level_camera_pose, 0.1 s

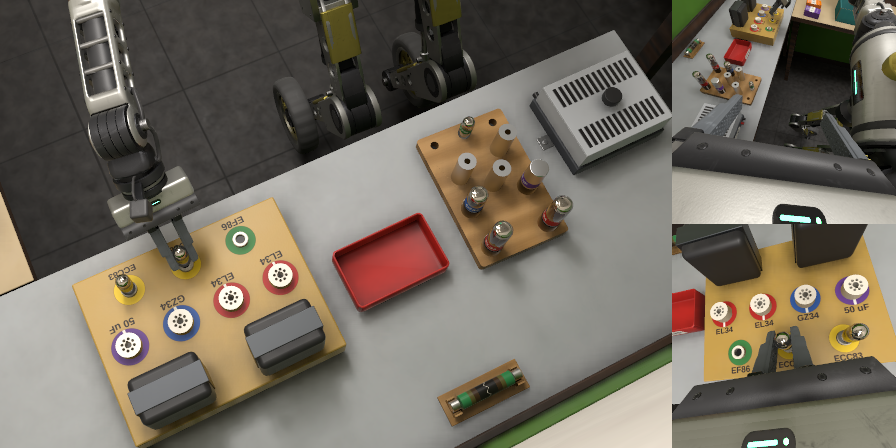R -180 1083 330, 32 76 -57, -87 0 -49, 19. L 399 842 833, -68 59 -44, -49 8 87, 110. Base. Camera 1989, 4 94 33, 100 -4 0
R455771333532576443413500451019 L600711458432559456451508587110 B500500500

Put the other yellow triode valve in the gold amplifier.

R455772333532576443413500451000
